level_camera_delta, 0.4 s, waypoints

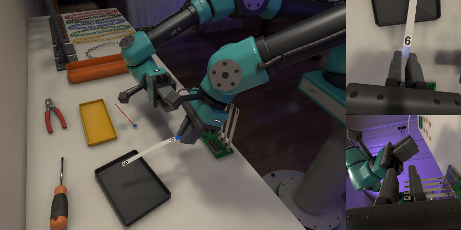R -2 378 481, 45 0 -89, -2 100 -1, 20. L 38 397 380, -44 88 -17, -34 1 94, 11. Camera 517, 1 66 75, 100 -1 0

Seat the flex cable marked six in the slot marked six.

R529500434 L533484499500533499499
